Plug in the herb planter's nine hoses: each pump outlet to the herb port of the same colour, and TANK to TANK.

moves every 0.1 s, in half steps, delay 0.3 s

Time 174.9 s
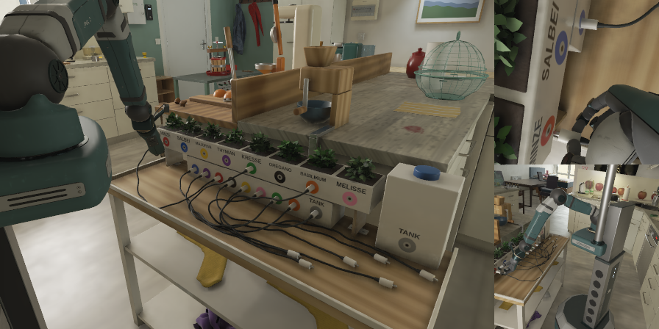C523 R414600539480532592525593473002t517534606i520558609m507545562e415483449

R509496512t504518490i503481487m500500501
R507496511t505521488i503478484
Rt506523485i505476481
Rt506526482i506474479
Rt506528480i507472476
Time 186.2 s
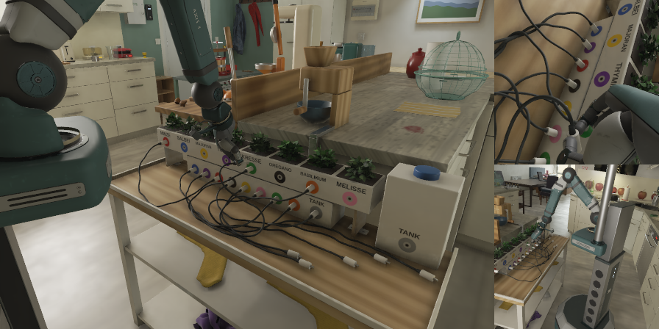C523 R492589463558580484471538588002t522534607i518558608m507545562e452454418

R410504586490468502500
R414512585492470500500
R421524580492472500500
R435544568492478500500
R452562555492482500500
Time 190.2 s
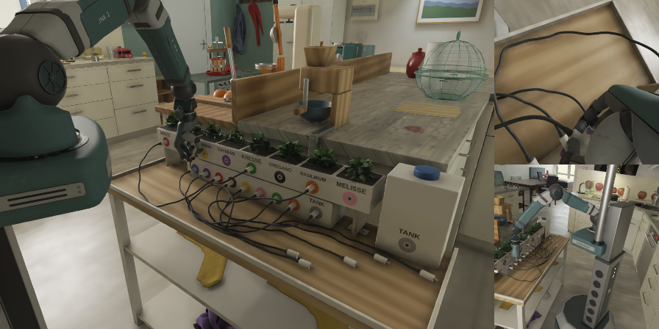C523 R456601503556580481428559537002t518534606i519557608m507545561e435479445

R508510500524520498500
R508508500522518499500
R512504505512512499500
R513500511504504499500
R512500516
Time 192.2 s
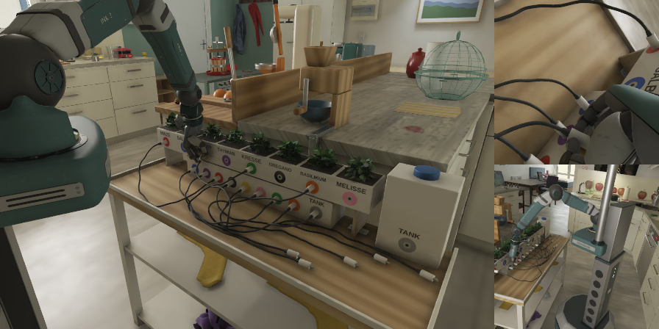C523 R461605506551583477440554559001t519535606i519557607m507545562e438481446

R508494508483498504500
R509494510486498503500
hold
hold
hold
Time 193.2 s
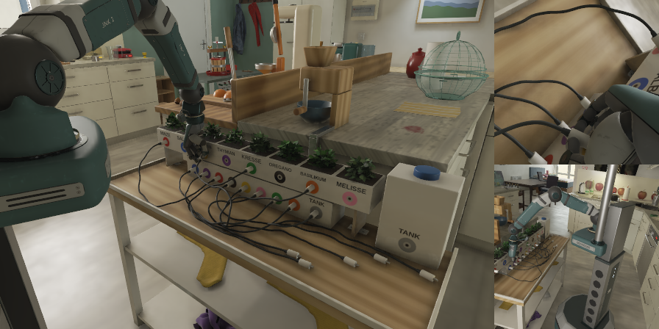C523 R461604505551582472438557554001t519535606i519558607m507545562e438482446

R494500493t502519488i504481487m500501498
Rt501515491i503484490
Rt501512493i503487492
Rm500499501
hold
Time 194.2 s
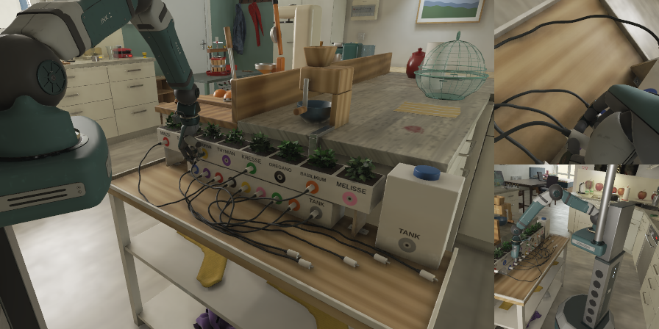C523 R458604502551582473437557552002t519534606i518557608m507545562e436480445

R509500510
R508500508
R505500505
hold
Rt501515491i503485491m500500501
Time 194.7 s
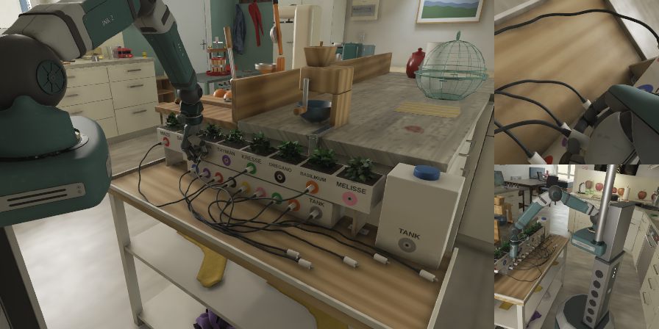C523 R461604505553581476435557550002t519534606i518557608m507545562e438482446

Rt502518489i504482489
Rt502522486i505479485
R499496502502498500500t502525483i505477482
R497494503t503527480i506475479
R495492503502498500500t503528479
R495492503504496499500t503527480
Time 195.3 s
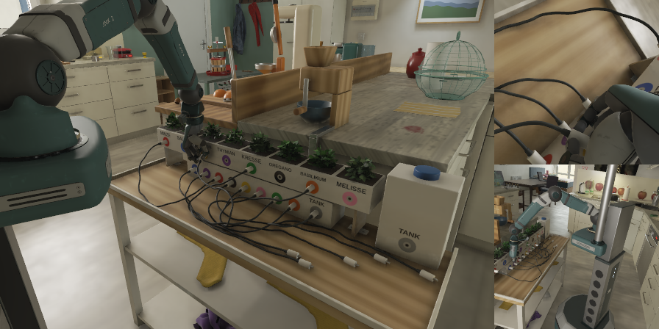C523 R461604505553581476435557550002t519534606i518557607m507545562e438482446

R495492503506494499500
R495490503506492499500i506474479
R493488506507492496500
R493488506509490496500
R495490505507492496500
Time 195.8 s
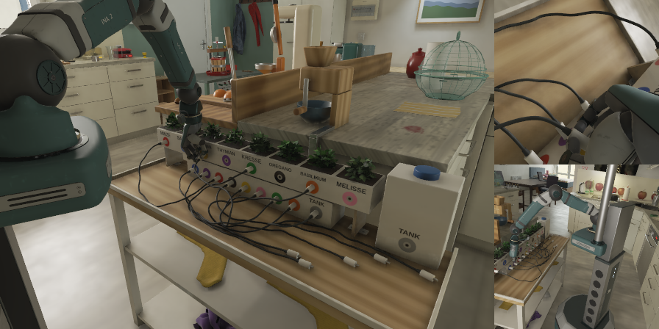C523 R460603506555581481433556549001t519535605i519557608m507545563e437480445

hold
Rt502524482i506475480
Rt501522485i505477483
Rt501520487i505479485m500500499
R488500486500498500500t501522485i505477482
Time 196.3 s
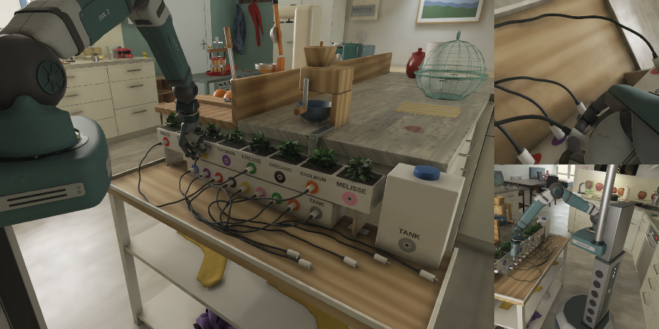C523 R459601507557581488432556548001t520535606i519558608m507545563e436478444

R471500466500494500500t502525482i506475479
R456508457492482500500t502523484i506476481
R450516465482466500500t502520487i505479484m500501499
R451526475471456501500t501516490i504482488
R452528483469452501500t500512493i503485491
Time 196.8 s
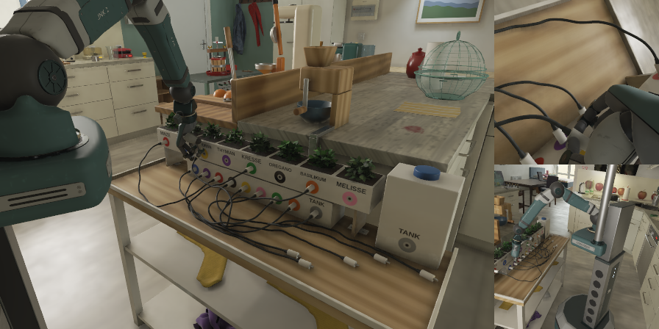C523 R456602504558581489431556546001t519535606i519558608m507545562e434475443

R455526486468450504500i503486491
R457526486468448506500t501516490i504483488m500499501
R457528486469448508500t501519488i504481486
R457528486469450510500t502522486i505478483
R457528486470450512500t502524483i506476481m500500501
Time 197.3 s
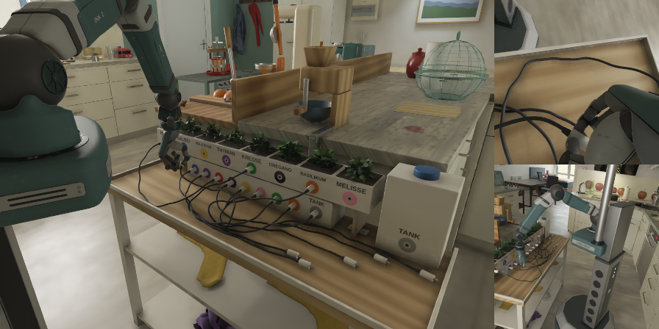C523 R444607497560580494420560504002t519535606i519557608m507546561e428480447

R457528486470450514500t503527481i507475478
R463534491474458513500i507474478
R470542495482470509500
R482546500489484505500
R489546505
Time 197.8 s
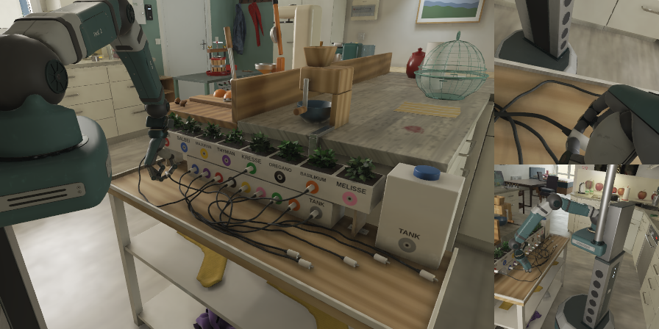C523 R432615494554584498426546451001t519535605i518557608m507545562e421493452

R495532503500498500500t502523485i506477482m500500499
Rt501520488i505480485m500501498
R502500500t501516490i504483488
R502500500t500512493i503486491
Rt500512494m500500501
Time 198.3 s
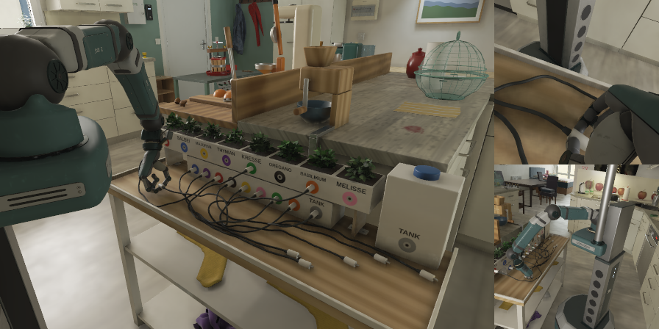C523 R427626494550586498433538436001t519535606i518557608m507545562e418507455

Rt500507497i502492496m500500501
R500496500t500501500i500499500m500499500
Rt500499500i499502500m500500499
Rt500497499i499503499
R502498500t500492500i499508499m500499502
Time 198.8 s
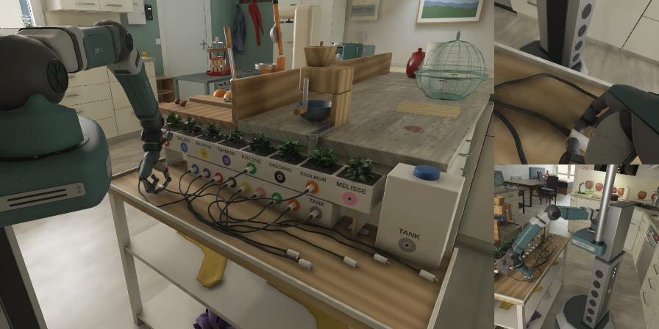C523 R427626494550586498433538437002t519534606i519557608m507546561e418507455

Rt499491501i499508499m500499505
Rt498496500i499506500m500498509
R500500500t499500500i500501500m500500507
Rm500500506
Rm499500505
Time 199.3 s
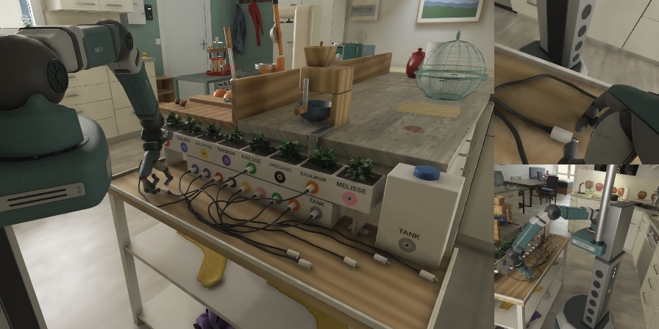C523 R427625494550586498433538437013t519527606i517565608m507545563e418506455

R498490499m499499504
R494468493m500499503
R494452491505510495500
R498452490514530488500
R500464494520552483500
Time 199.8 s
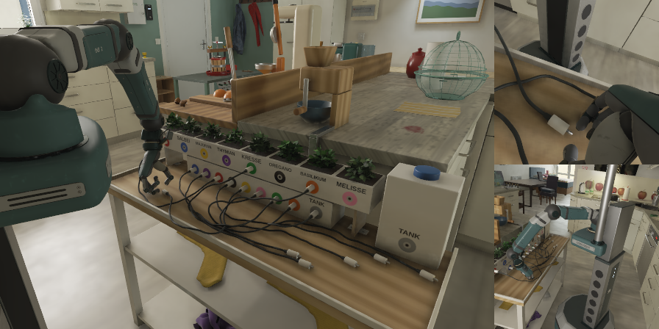C523 R427625494550586498433538437013t518527606i517566608m506544573e418506455

R503476495524566480500
R505482497526572481500
R508484498527574485500
R508486498528576489500
R507488496527576491500
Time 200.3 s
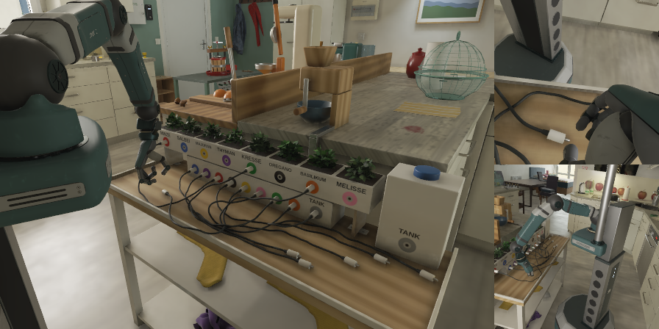C523 R426615492559580491422553467013t518527606i517566608m507543574e417491452

R507490496528576495500
R507494496526576498500
R507498496527576501500
R507500496528576505500
R507498494529576507500
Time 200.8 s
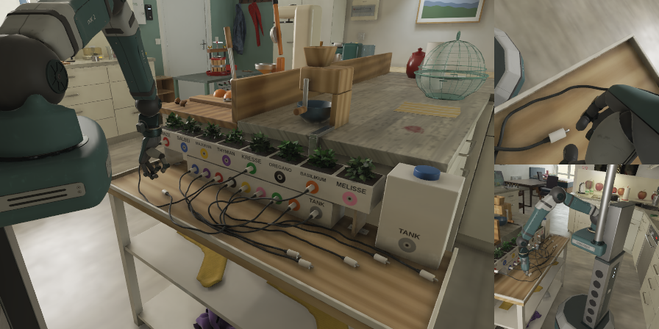C523 R428611491553579471429561535013t518527606i517566608m507543574e420480448

R509498494528574512500
R508500492528574514500
R508500492529574517500
R508500492528572520500
R508502492528568522500
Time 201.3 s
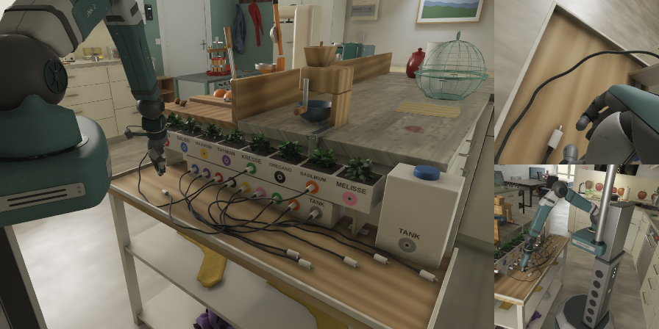C523 R429611489525590464470543585013t518527606i517566608m507543574e424473444

R508506492529566524500
R508508492530564528500
R508510492532564529500
R508510492533562531500
R506512490532558535500
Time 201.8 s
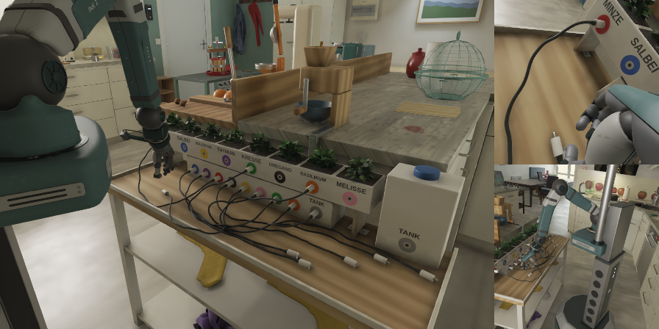C523 R430612488486598487530517594013t518527606i517566608m507543574e428472443

R506512490532556537500
R504510493529544532500
R503506497517524516500
hold
hold
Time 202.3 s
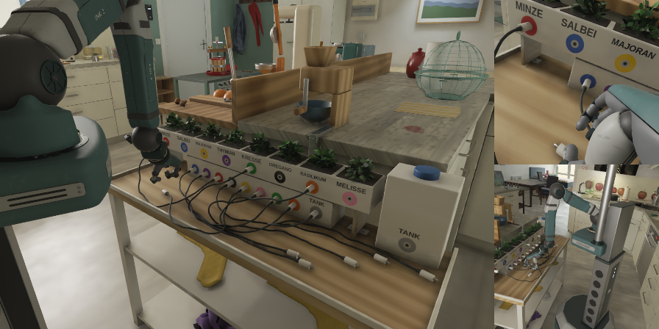C523 R430614487463589525569508572013t518527606i517566608m507543574e431478446

hold
R500524498503504503500
R500548498505506505500
R500552498505506505500
R500542500505504503500
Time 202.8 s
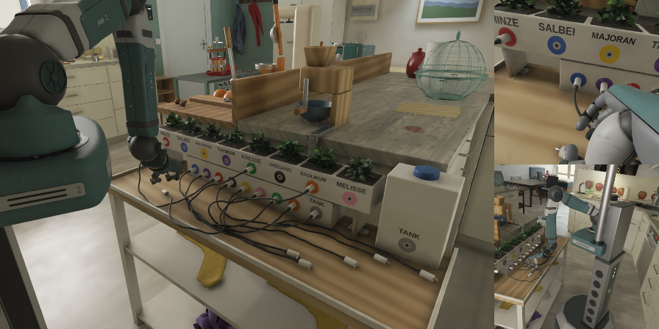C523 R430615487459584535575509565013t518527606i517566608m507543574e432482447

R501532498
R501526498
R502516500
hold
hold
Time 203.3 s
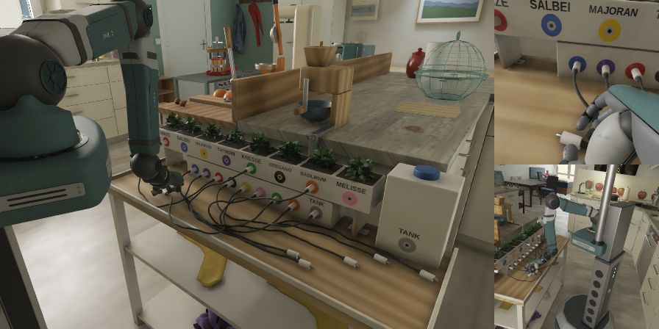C523 R430626487458581540578509563013t518527606i517566608m507543574e432494451

Rt500502500i500498501
Rt500505500i500496501
Ri500496501
Rt500504500i501495500
R498502499i501495500
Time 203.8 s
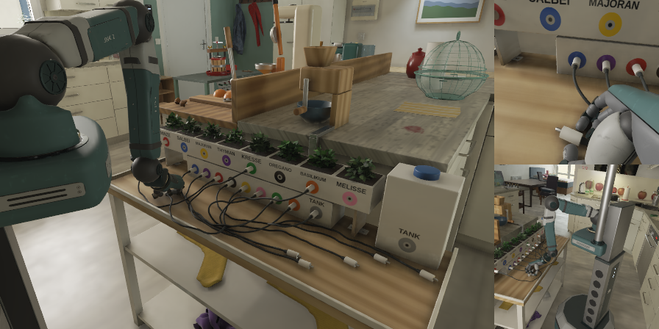C523 R430628487458582540578509563012t518527606i518565607m507543574e433496452

Rt500502500i501495500
Rt500499499i500499499
Rt501513493i502487492m500500498
Rt503524485i505478484m500500497
Rt503525485i505478484m500500497
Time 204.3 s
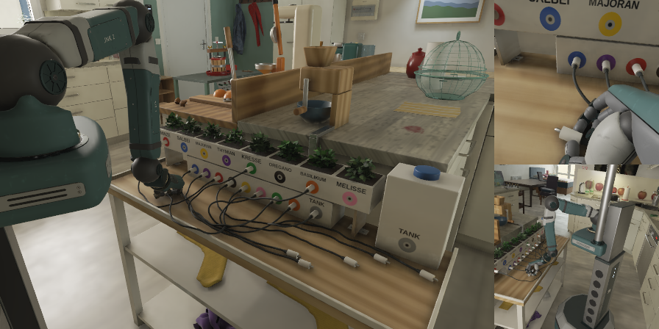C523 R430628487458582540578509563004t518532607i519559608m507543574e433496452

R500498500t502521488i504480487m500500497
R500484500t502517491i504483490m500500497
R500462502499502502500t502513493i503485492m500500497
R510436506497512511500t502514492m500500497
R520420514493524520500m500500497
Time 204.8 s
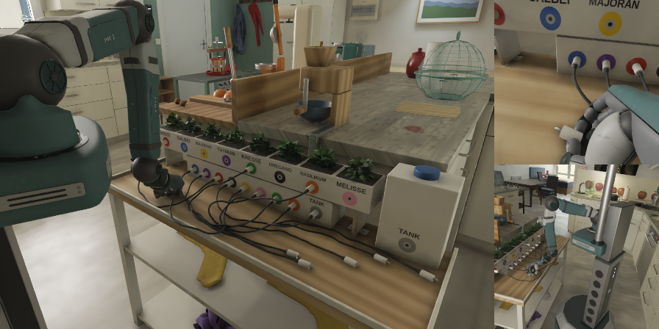C523 R430628487458582540578509563001t518535606i518558607m507543571e433496452

R527414518491534529500
R530420521490540533500t501516491i503484490m500500497
R532436521490544533500t502517491i504483490
R532452521488544534500t502520488i504480487m500501498
R532472519487544532500t503522485i505478484
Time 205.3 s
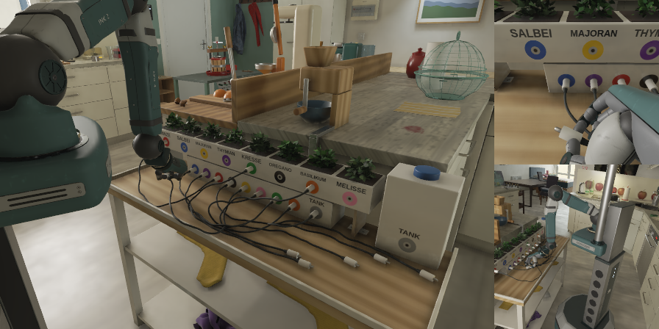C523 R434611490454577544584522549001t518534606i518557608m507543566e433478445

R530486519489544530500t504525482i506476481m500501499
R530494519489546530500t504528480i506474479m500501499
R530498519489548530500t504529478i507473477
R532500519488548528500
R530502519488548526500i507472476
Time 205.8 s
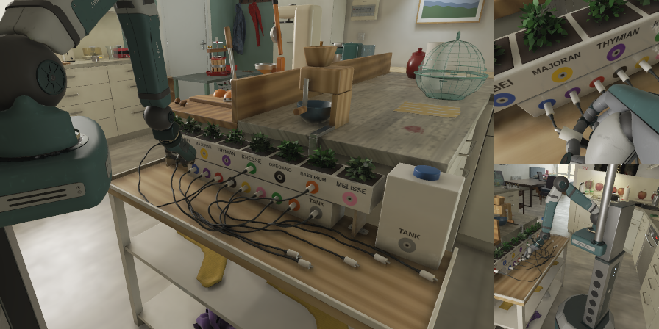C523 R442600496453567557584553507001t518534606i518557608m507544563e435466437

R532506521487548524500
R532510521487548522500
R524510515489536515500
R512504505496516507500
Ri507472476
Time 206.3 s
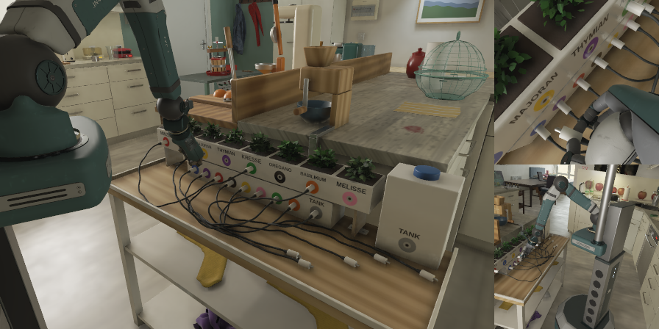C523 R450600502465564569563570466001t518535606i518558609m507545563e437468438

Rt504525482i506475480m500500499
R502500500500500500500t503521485i505477483m500501498
R503500503502504501500t502518489i504481487
R506500507507510502500t502514491i503484490
R508498506511514501500
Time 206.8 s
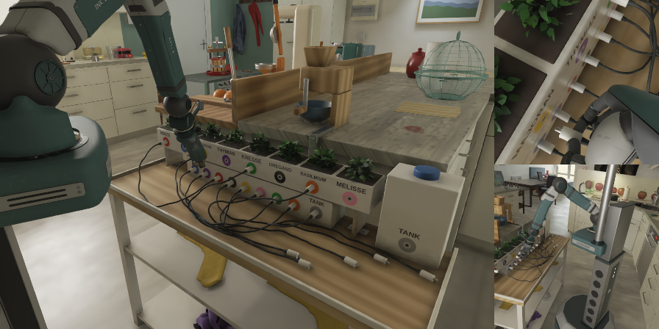C523 R452601503470565570555572457001t518535607i518558609m507545562e438469439

R508498506511516503500t502514492m500499501
R509500510509512502500
R512500514
R514500515
R514498515
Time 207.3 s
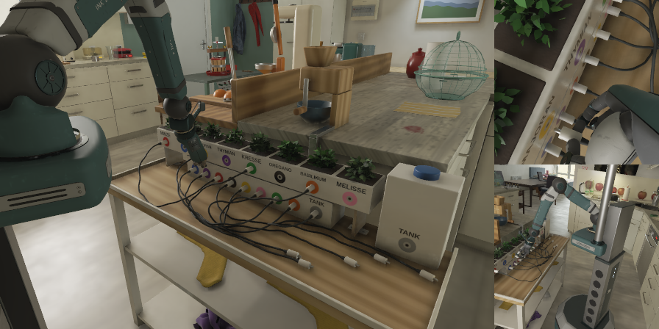C523 R454601505476560577550575457002t518534606i519557609m507546561e438469439

R510498514t503517490i502483489m500500501
Rt505520488i504480486
R504496509t505522485i504478483
Rt506525483i505476481
Rt507528480i507474478
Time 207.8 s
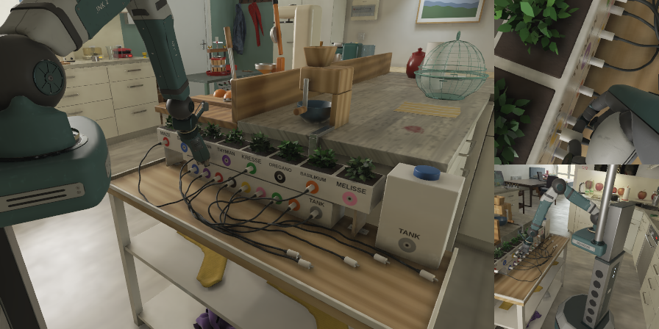C523 R457601507478559578549576457002t516534606i519558609m507545562e439471440

R504498509498502500500t507529478i507473476
R506496515497510505500
R509496520494518510500
R511496526496516507500
R513498526497510505500
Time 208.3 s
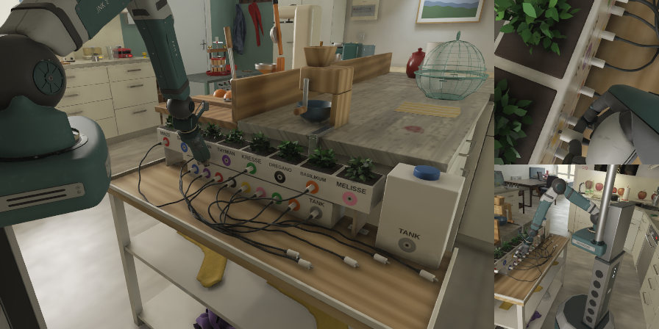C523 R457601508478559578548576456001t516535606i518558608m507545563e439471439

R513496526499506502500
R513496528
R513496528t508527480
hold
hold
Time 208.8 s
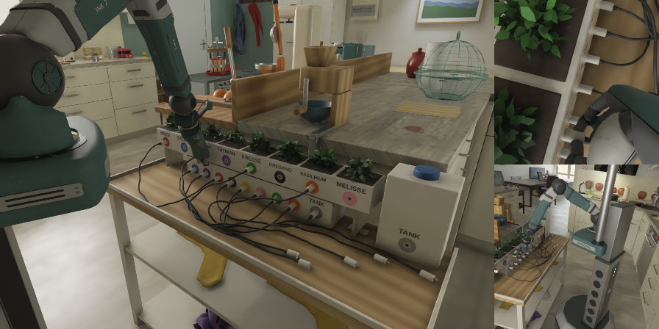C523 R458601509483561577539576448001t513536605i518559609m507545563e439472440

hold
R504498509t507520488i505477485
R500500500t502506497i501492496
R500500500t500499500i500501500
R499498496t500497500i500504500
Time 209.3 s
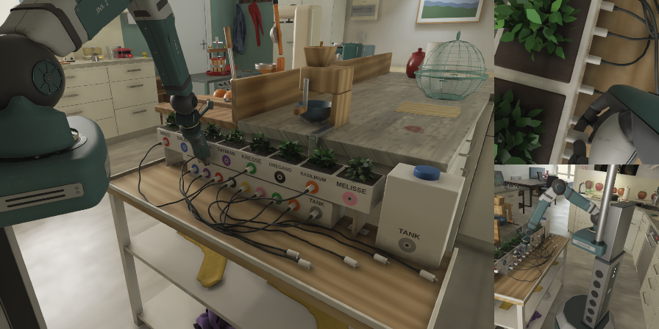C523 R458601510483561577538576448000t511537605i518559609m507545563e439472440

R499486478t500495501i499506500
R499472453500496498500t503490502i499508499m500499505
R506454435500482492500t505493501i500505499m500499506
R516448426500466484500t505496500i500502499m500500506
R541460416498454476500t503500499m500500506
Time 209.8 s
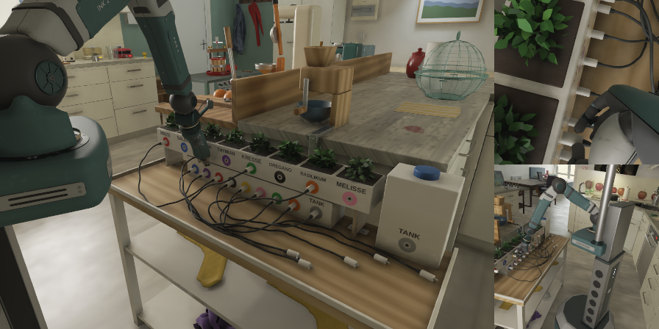C523 R458598505483561578539576449009t512531606i517565609m507545563e439467437

R561478406497452470500t502501500m500500505
R572492401496454468500m500499504
R574498401494456467500
R576498401489456466500m500500502
R578500400487458466500
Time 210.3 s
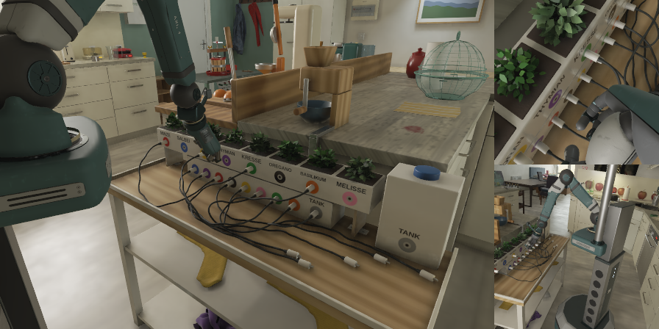C523 R469590482470567567571563468013t517527606i517567608m507544573e446456424

R578498400485460465500
R576500401483460465500
R576498401479460464500
R576498401477462465500
R576498401473462466500
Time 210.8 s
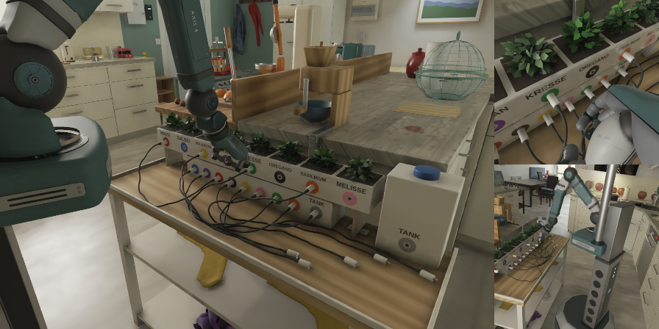C523 R488590456471584547594535495013t517528607i517567608m507544575e457453411

R574500401471462466500
R574500401467460467500
R572502401463460468500
R571504404462460470500
R567512407462460470500
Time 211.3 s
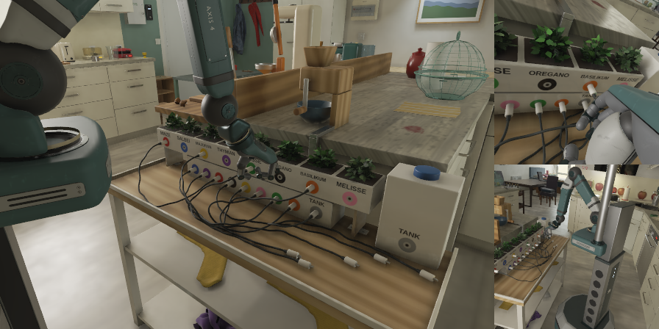C523 R505590432486597521597510521013t517528607i517567608m507544575e464452401

R559528421462460472500
R546550435461458475500
R535570450461456477500
R527586460462456479500
R522592466462458479500
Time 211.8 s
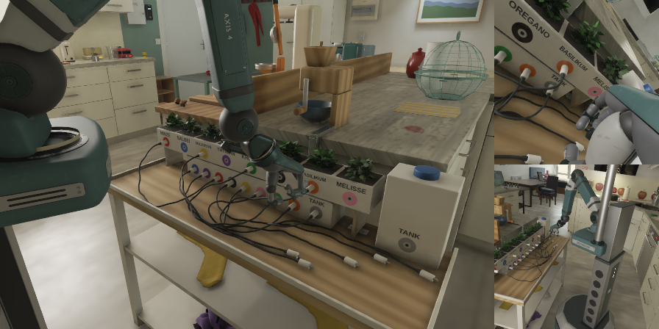C523 R524596407513598483582499557013t517528607i517567608m507544575e476458391

R519586470464460480500
R512556481476474487500
hold
hold
hold
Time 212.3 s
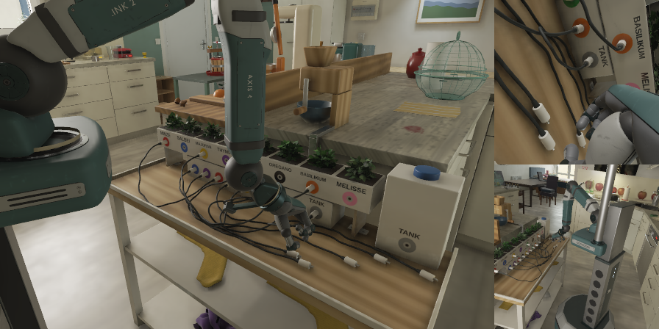C523 R530615399537585463560509580013t517528607i517567608m507544575e489476391

R502520500502502500500
R503540497503504497500
R503544497503504497500
R502534500
R500526500502502500500
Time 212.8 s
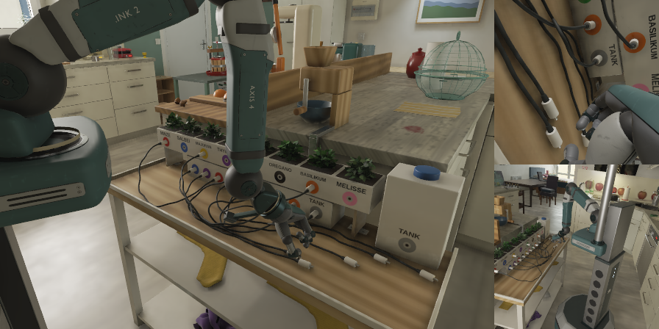C523 R530619398538585463559508580013t517528607i517567608m507544575e492480392

R498524500
R500514500
hold
hold
Rt500504500i500495500
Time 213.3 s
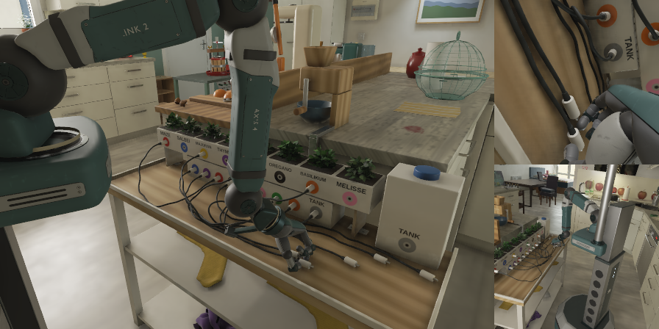C523 R531627398538585464561506579012t517528607i517567608m507544575e495490392

hold
Rt500504500
Ri500495500
Rt500502500i500495500
Rt500498500
Ri500499500
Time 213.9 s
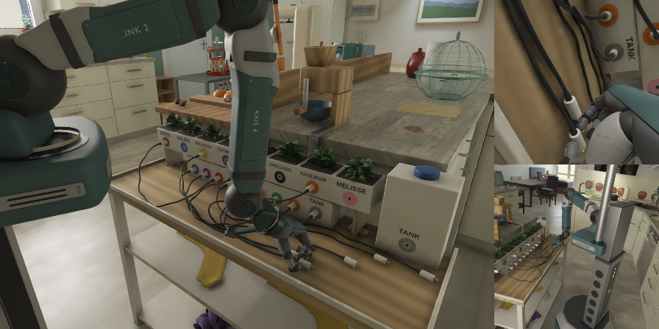C523 R531627398538585464561506579007t517531607i518563608m507544575e495490392

Rt501510494i502490494m500500498
Rt503523487i505481486m500500497
Rt504527484i506477483m500500497
Rt503521488i505480486m500500497
Rt502517492i504482489m500500497
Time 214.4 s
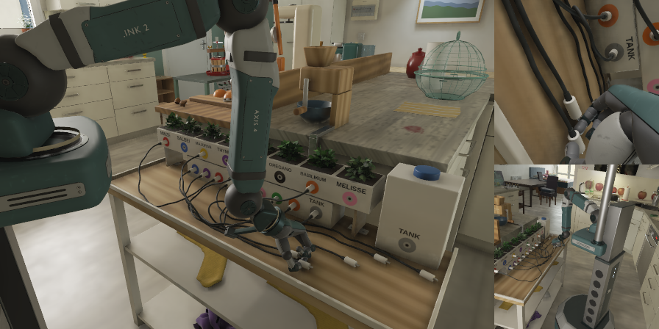C523 R531627398538585464561506579003t517532606i518558607m507544574e495490392

R500486502t501512494i503486491m500500497
R500462502500498500500i503486492m500500497
R494434508496494501500m500500497
R486412520493488504500
R479396532489482507500t502514493i504484490m500500497
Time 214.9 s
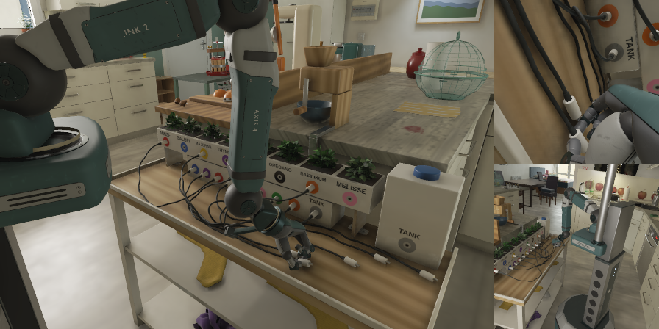C523 R531626398538585464561506579001t518535605i518558608m507544569e495489392

R473392542485476508500t502517491i504482488m500500497
R466400554484470508500t503519489i505480485
R454418573484464510500t503522487i505477483m500501498
R444442588484458510500t504524484i506475480
R436466599482454509500t504527482i507474478
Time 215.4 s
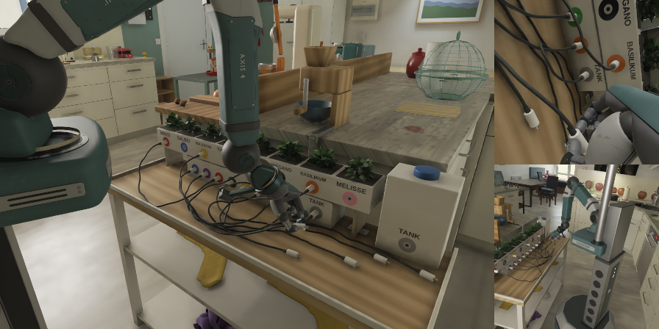C523 R526601406541583463547516587001t518535605i518558608m507544564e478461394

R432484606484452508500i506474477
R430496608484452508500
R429500611485452506500
R427502611485452506500
R427502611484452504500
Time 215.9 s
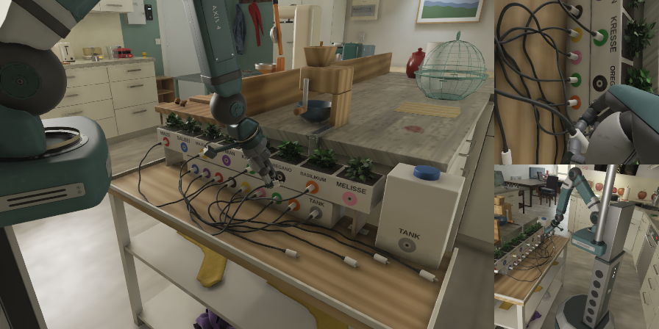C523 R513589426547582467513531594001t518535605i518558608m507545563e464452402

R426502609484454504500
R426502609484454504500
R426504607486456503500
R429510604486458501500
R434520599486460501500
